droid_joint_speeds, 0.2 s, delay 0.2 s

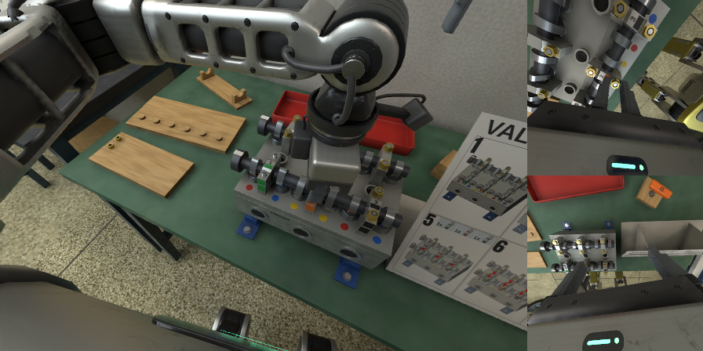R joints 129 33 -109 82 -59 98 -134, 468 -178 359, 0 0 -100, 0 -100 0, 110. L joints 90 15 -85 113 -89 94 -167, 323 -9 174, 0 0 -100, -100 -9 0, 19. Torso joints 387. Base. Head 14 53. Camera 111 18 471, 58 15 -80, 25 -97 0

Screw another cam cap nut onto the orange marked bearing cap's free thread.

[0.00, 0.00, 0.00, 0.00, 0.00, 0.00, 0.00, 0.00, 0.00, 0.00, -0.01, 0.00, 0.00, 0.00, 1.04, 0.82, 0.000, 0.000, 0.000, 0.00, 0.00, 0.00]
